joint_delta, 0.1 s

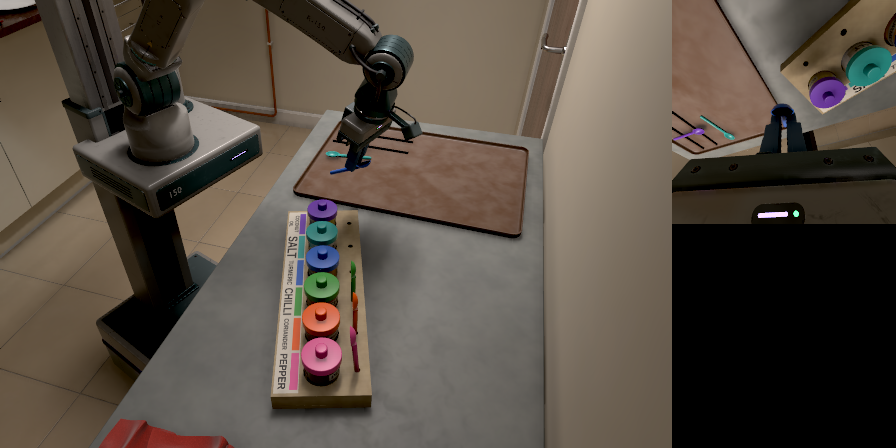R joints 6 35 23 88 -8 76 18, 547 97 147, -29 0 -96, 1 -100 -1, 6. Torso joints 505. Base. Camera 1032 -592 679, -47 61 -63, 80 60 -1

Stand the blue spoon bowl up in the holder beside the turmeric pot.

R561423516593456322370494 B500500500
